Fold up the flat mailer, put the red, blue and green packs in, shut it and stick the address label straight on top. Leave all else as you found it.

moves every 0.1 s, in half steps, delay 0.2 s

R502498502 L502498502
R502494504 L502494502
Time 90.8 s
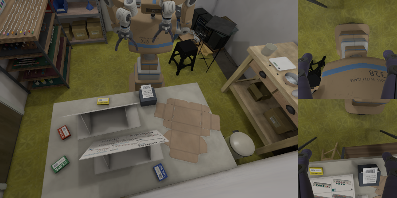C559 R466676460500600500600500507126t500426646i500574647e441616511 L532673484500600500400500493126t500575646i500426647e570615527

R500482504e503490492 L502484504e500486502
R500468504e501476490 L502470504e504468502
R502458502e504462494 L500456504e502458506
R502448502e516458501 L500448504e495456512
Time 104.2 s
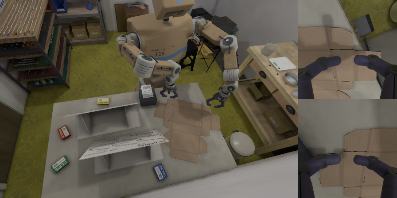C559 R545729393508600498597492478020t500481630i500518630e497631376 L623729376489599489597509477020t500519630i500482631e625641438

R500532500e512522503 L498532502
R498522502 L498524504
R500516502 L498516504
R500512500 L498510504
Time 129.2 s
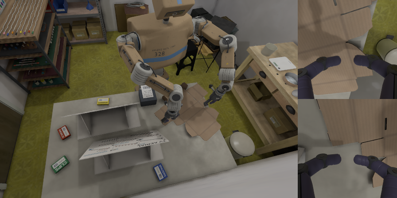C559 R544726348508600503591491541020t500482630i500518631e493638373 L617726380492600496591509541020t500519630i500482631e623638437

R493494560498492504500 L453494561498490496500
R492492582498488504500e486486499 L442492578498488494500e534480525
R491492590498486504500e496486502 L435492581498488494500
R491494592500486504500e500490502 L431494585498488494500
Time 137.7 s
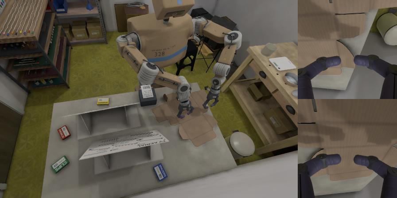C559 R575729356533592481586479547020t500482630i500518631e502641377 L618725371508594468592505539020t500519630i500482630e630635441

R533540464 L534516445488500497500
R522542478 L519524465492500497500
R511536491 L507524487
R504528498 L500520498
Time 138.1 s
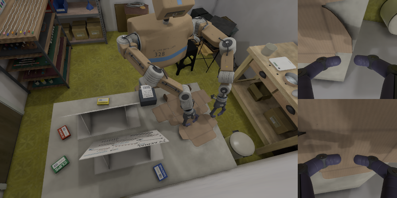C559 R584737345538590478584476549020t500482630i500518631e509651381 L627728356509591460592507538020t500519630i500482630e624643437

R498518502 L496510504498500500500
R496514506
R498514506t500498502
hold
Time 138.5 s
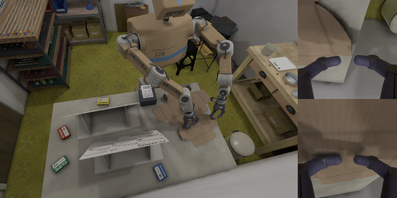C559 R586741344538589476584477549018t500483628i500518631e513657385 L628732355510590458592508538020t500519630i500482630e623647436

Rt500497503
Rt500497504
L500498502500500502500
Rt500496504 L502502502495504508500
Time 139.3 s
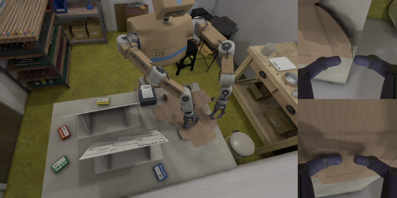C559 R586741344537590476585478549018t500483629i500518631e514657385 L628734355497588453593520532020t500519630i500482630e629650439

L496522502491510517500
L488512499495506512500
Rt500493506 L480500494497502508500
L479488492
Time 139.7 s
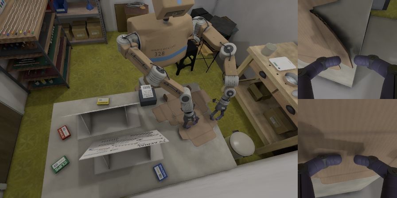C559 R586741344537590476585478549019t500483629i500518631e514657385 L628739355481584449591534523020t500519630i500482630e633656442

L478482494
Rt500493506 L480480494498502500500
L479478492t500499500
Rt500492507 L475476490500502502500
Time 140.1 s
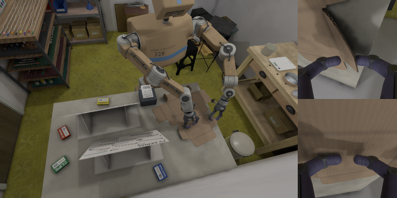C559 R586741344538590476584477549019t500483629i500518631e514657385 L623737353479583448590537522021t500519630i500482630e632656442

L471476490500502504500
L469478490498502504500
L467482487498502504500t500498500
Rt500491507 L465490485498502506500t500497499
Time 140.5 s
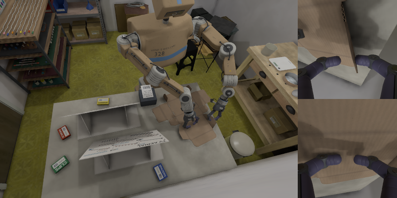C559 R586741344538590476584477549019t500482629i500518631e514657385 L619733351477582448590539521022t500520631i500482630e631654441

L465498487497504508500
L465508487496504506500
L465514487498502504500t500497499
Rt500491507 L469520490498502504500
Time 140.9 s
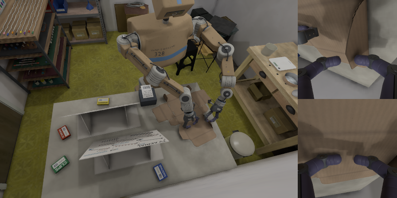C559 R586741344538590476584477549019t500482630i500518631e514657385 L611732347471579446588543517021t500519630i500482630e627656438

L473520490498502504500
Rt500490507 L480518494
L488514497498500502500
hold
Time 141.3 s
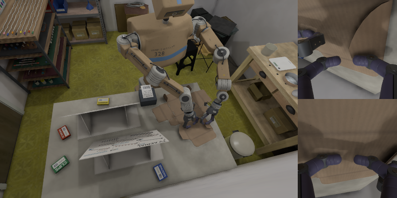C559 R586741344538590476584477549019t500482630i500518631e514657385 L605736345469578446587546516019t500517629i500482630e622660436

L496502502t500501500
Rt500490507
hold
Lt500501501
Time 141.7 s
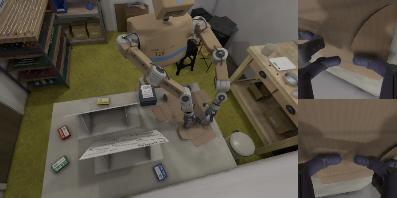C559 R586741344538590476584477549020t500482630i500518631e514657385 L604738344468578445587546515019t500517629i500482630e621662436

Rt500489507 Lt500502501
hold
L500500502502498498500
R496514504 L500502504502498494500
R494508504t500489508 L500506504505494490500t500502501
R490498501 L502508504507492487500
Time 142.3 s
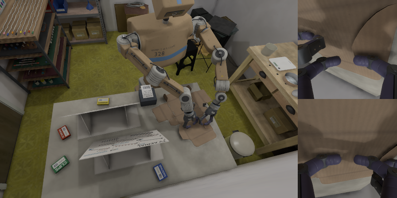C559 R586741344538590477584477549020t500482630i500518631e514657385 L604738344470579446588544516020t500518629i500482630e620662436

R479482492 L502510506507492487500
R465470481502498498500t500491505 L500510506507492487500t500503502
R450468466502498496500t500499500 L499508508507492489500
R435474453t500508494 L499508508505494492500t500505503
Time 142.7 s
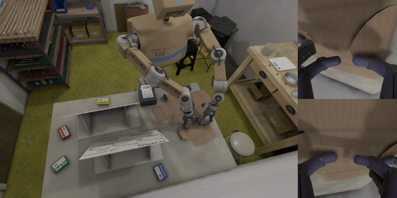C559 R583738342538590477584477549029t500473637i500518631e511655383 L605739344480583448591536522018t500516629i500482630e617660434

R426480444502498496500t500509493 Lt500506504
R426484444t500507495 L499506510
R445490460e467494485 Lt500507505
R464492473500500498500e483492491 L501506510t500507505
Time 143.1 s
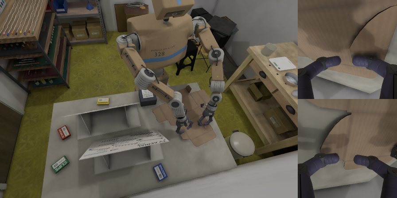C559 R568733330541589479583474550022t500480631i500518631e495650373 L605739344486585450592530526018t500516628i500482630e613659433

R483494489e492498497 Lt500508505
Re502506500 Lt500508505
Lt500508506e498504502
Lt500508506
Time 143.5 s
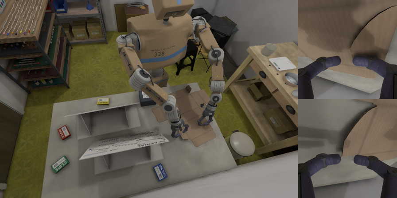C559 R563733326542588479582473550020t500481630i500518631e491648371 L605739344486585450592530526019t500517628i500482630e613659433

Lt500508506
Lt500509506
hold
Lt500509506
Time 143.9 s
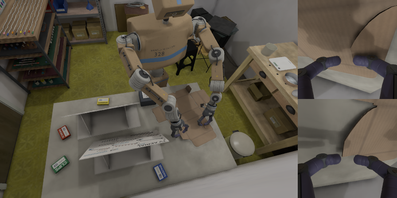C559 R563733326542588479582473550020t500481630i500518631e491649371 L604739344486585450592530526019t500518629i500482630e613658433

hold
R502498504 Lt500510506
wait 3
R500508504502498500500 Lt500510506
R502520502502498496500
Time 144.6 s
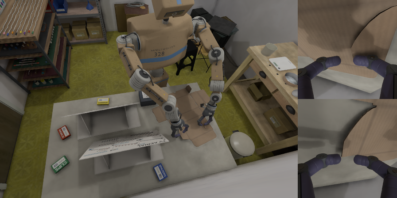C559 R563733326542588479582473550020t500481630i500518631e492649372 L604739344486585450592530526020t500518630i500482630e613658433

R504526502503496490500
R502526504505494486500 Lt500511506
R507518509505494488500
R515504511503496492500
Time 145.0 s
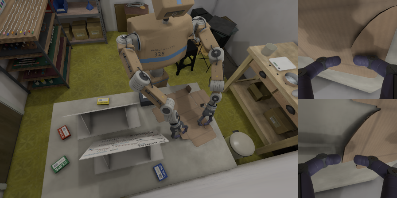C559 R564738326548586484579466551020t500481630i500518631e490654371 L604739344486585450592530526020t500518630i500482630e613658433

R521490514502498496500
R519482514
R519478512
R521476512500500498500
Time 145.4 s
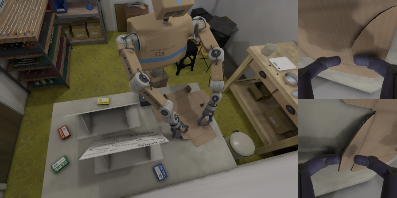C559 R567738328551585486577462552021t500481630i500518631e491656372 L604739344486585450592530526020t500518630i500482630e613658433

R525474514t500501499
R527474516502498496500
R533478519502498494500 L505510510500500504500
R535484519502498494500 L503508510498502506500
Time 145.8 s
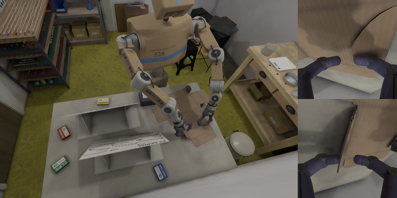C559 R573733330553584487576460552021t500481630i500518631e494653373 L604739344486585450592530526020t500518630i500482630e613658433

R534494521502496494500 L503506508497502508500
R536502523503496492500t500502499 L503504508497504510500t500511506
R532512521502498494500 L503504508495506512500
R531518518502498494500t500503499 L503502508495506514500t500510506
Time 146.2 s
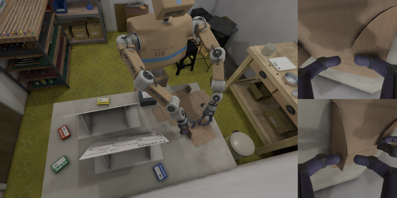C559 R580732334557582490572456553021t500480630i500518631e498655375 L604738344481584448591535523021t500519630i500482630e616658434

R527522518 L501502508495504514500
R521522514500498496500 L500500506495504512500t500508505
R513516511 L500502506495504510500t500507504
R506508506t500500501 L500502504497502508500t500505503
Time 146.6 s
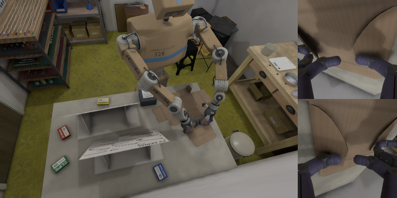C559 R586736336559580492571453553019t500483629i500518631e503659377 L604737344473580446589542519023t500522632i500482630e620659435

Rt500499501
R498498504 L500502504t500503502
R496488502t500499501 L502492504498502502500t500502502
R494476502t500499501 L504478506t500501501
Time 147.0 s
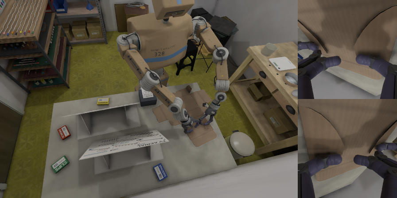C559 R588738337560580492570453554019t500483629i500518631e505662380 L604737344469578446587546517024t500523633i500482630e621660436

R488460499 L509460509
R480448498t500499501 L513448513t500498499
R474446496 L519444516t500497498
R468450494e473462482 L525450518502500500500t500496497
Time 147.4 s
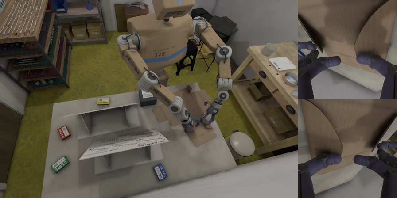C559 R586732336560580492570453553020t500482630i500518631e503658377 L606732345469578445587546516025t500524634i500482630e625657437

R462458493502500502500 L530458524504500498500t500497497
R454466498503500508500t500500499 L531466535508498497500t500498498
R443482516506502521500 L526484556523496492500
R431496533510504531500 L518500576535494489500t500499500
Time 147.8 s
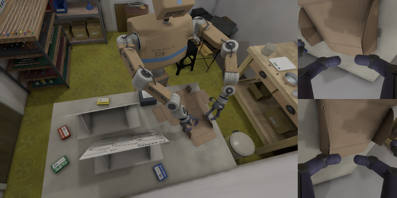C559 R578722334558581493571454553020t500481631i500518631e493647372 L612721350470580447588545518021t500519630i500482630e633647442

R424508542511506537500 L515508585539494485500
R418512548513508543500 L515512589543494483500e471464486
R418514550513506545500 L513514589543492483500
R424514546511506543500 L513512585541492483500
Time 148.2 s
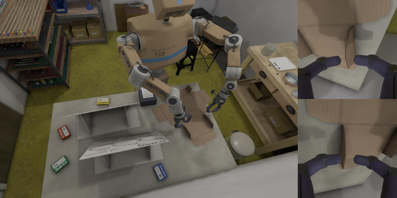C559 R562723342535594497583470546020t500482630i500518631e491639372 L617723367481594470590529532020t500519630i500482630e632638442

R439512539509506535500 L511510571535494485500
R455508531508504527500 L508508551527496490500
R475502518 L504504530
R491500507 L499500512506500498500
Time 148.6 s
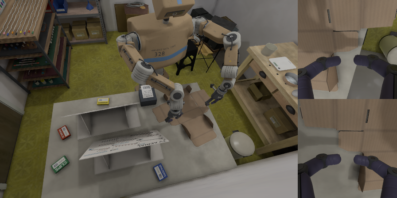C559 R548726350510599503590489542020t500481630i500518631e495637374 L620726382491599494590510541020t500519630i500482630e627635440

L498498506502500498500
hold
hold
hold
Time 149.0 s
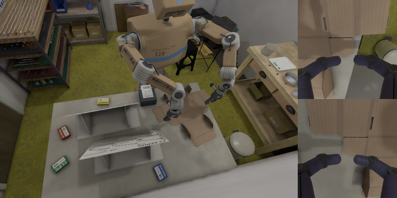C559 R547726350509600503591491541020t500481630i500518631e496637374 L620726384492600496590508542020t500519630i500482630e626635439

hold
R496498504
L498498506
hold
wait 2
